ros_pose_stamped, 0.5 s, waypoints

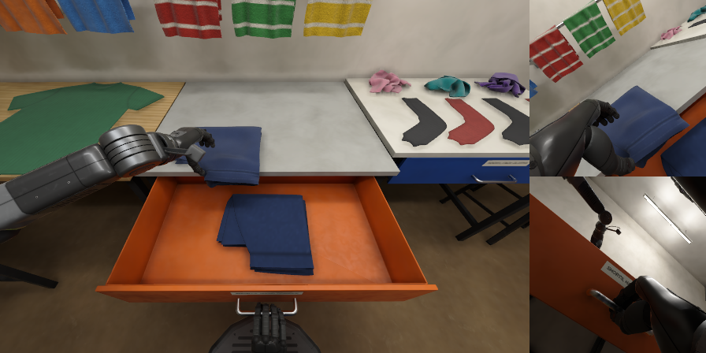R 224 8 40, 95 -1 -32, 32 1 95, 0, tips 16 42 123, 22 49 124, 5 46 122, -12 50 121, -27 57 109. L 547 166 271, 27 -15 -95, -94 15 -30, 75, tips 15 -2 124, 21 -92 125, 4 -91 125, -13 -92 121, -27 -93 108. Base. Head 0 40. Camera 150 1 642, 66 0 -75, 0 -100 0
right_pose: {position: {x: 0.2235, y: 0.0082, z: 0.0397}, orientation: {x: 0.574, y: 0.574, z: 0.410, w: 0.416}}
right_gripper: {position: 0.0000}
right_thumb: {thumb_x: 0.0155, thumb_y: 0.0420, thumb_z: 0.1231}
right_index: {index_x: 0.0223, index_y: 0.0495, index_z: 0.1242}
right_middle: {middle_x: 0.0049, middle_y: 0.0459, middle_z: 0.1225}
right_ring: {ring_x: -0.0124, ring_y: 0.0498, ring_z: 0.1207}
right_little: {little_x: -0.0268, little_y: 0.0571, little_z: 0.1088}
left_pose: {position: {x: 0.5472, y: 0.1664, z: 0.2710}, orientation: {x: -0.633, y: 0.758, z: -0.148, w: 0.057}}
left_gripper: {position: 0.0746}
left_thumb: {thumb_x: 0.0152, thumb_y: -0.0020, thumb_z: 0.1242}
left_index: {index_x: 0.0209, index_y: -0.0918, index_z: 0.1252}
left_middle: {middle_x: 0.0040, middle_y: -0.0913, middle_z: 0.1248}
left_ring: {ring_x: -0.0125, ring_y: -0.0924, ring_z: 0.1215}
left_little: {little_x: -0.0275, little_y: -0.0932, little_z: 0.1078}
base: {forward: 0.0000, left: 0.0000, turn_left: 0.000}
head: {pan: 0.001, tilt: 0.701}

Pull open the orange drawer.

right_pose: {position: {x: 0.2075, y: 0.0102, z: 0.0417}, orientation: {x: 0.576, y: 0.572, z: 0.412, w: 0.414}}
right_thumb: {thumb_x: 0.0205, thumb_y: 0.0740, thumb_z: 0.1061}
right_index: {index_x: 0.0191, index_y: 0.0334, index_z: 0.1161}
right_middle: {middle_x: 0.0043, middle_y: 0.0407, middle_z: 0.1196}
right_ring: {ring_x: -0.0120, ring_y: 0.0470, ring_z: 0.1193}
right_little: {little_x: -0.0246, little_y: 0.0520, little_z: 0.1071}
left_pose: {position: {x: 0.5478, y: 0.1670, z: 0.2708}, orientation: {x: -0.633, y: 0.758, z: -0.148, w: 0.057}}
left_thumb: {thumb_x: 0.0153, thumb_y: -0.0018, thumb_z: 0.1242}
left_index: {index_x: 0.0208, index_y: -0.0917, index_z: 0.1250}
left_middle: {middle_x: 0.0040, middle_y: -0.0915, middle_z: 0.1248}
left_ring: {ring_x: -0.0124, ring_y: -0.0917, ring_z: 0.1214}
left_little: {little_x: -0.0273, little_y: -0.0933, little_z: 0.1079}
base: {forward: 0.0002, left: 0.0003, turn_left: 0.000}
head: {pan: 0.001, tilt: 0.707}
